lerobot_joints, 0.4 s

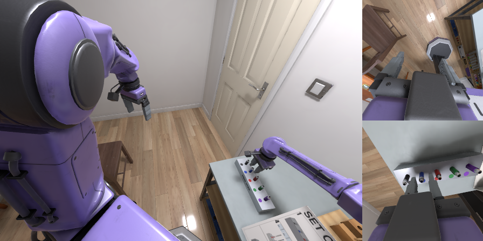R joints 88 24 69 66 -59 -82 118, 602 -149 108, 0 0 -100, -79 -61 0, 32. L joints 170 -14 -38 113 42 -81 -21, 382 412 422, 0 0 -100, 0 -100 0, 94. Torso joints 795. Base. Camera 122 43 757, 63 37 -68, 51 -86 0
{"right_j1.pos": 88.2, "right_j2.pos": 23.6, "right_j3.pos": 68.9, "right_j4.pos": 66.2, "right_j5.pos": -59.0, "right_j6.pos": -81.9, "right_j7.pos": 117.7, "right_grip.pos": 34, "left_j1.pos": 169.8, "left_j2.pos": -13.8, "left_j3.pos": -38.1, "left_j4.pos": 112.9, "left_j5.pos": 41.6, "left_j6.pos": -81.1, "left_j7.pos": -20.8, "left_grip.pos": 100, "t1.pos": 795.1, "forward.pos": 0.0, "left.pos": 0.0, "turn_left.pos": 0.0}

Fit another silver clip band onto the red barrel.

{"right_j1.pos": 92.3, "right_j2.pos": 41.3, "right_j3.pos": 68.5, "right_j4.pos": 81.5, "right_j5.pos": -61.0, "right_j6.pos": -83.8, "right_j7.pos": 114.7, "right_grip.pos": 34, "left_j1.pos": 169.7, "left_j2.pos": -13.7, "left_j3.pos": -38.2, "left_j4.pos": 112.9, "left_j5.pos": 41.6, "left_j6.pos": -81.0, "left_j7.pos": -20.8, "left_grip.pos": 100, "t1.pos": 795.4, "forward.pos": 0.2, "left.pos": 0.0, "turn_left.pos": 0.0}
